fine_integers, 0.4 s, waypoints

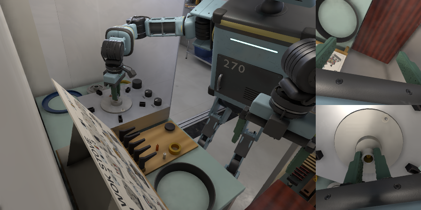R 461 -396 931, 0 0 -100, 89 45 0, 21. L 520 192 1099, 0 0 -100, 0 100 0, 110. Base. Camera 912 192 1426, -64 -50 -59, -66 75 8
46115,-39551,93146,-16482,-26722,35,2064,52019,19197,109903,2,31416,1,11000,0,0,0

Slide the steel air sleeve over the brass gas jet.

46123,-39558,92078,-16484,-26724,24,8,52017,19201,109903,1,31416,1,11000,3,2,0
